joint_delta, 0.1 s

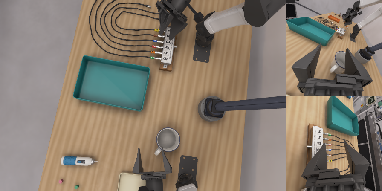R joints -38 -25 145 66 33 23, 227 -237 925, 46 70 -55, 69 11 72, 55. L joints -26 3 151 80 17 43, 224 190 946, 22 -96 -17, -96 -24 14, 75. Camera 256 123 1628, 3 -16 -99, -99 -16 -1

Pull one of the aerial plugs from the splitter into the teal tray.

R597436487452565548493
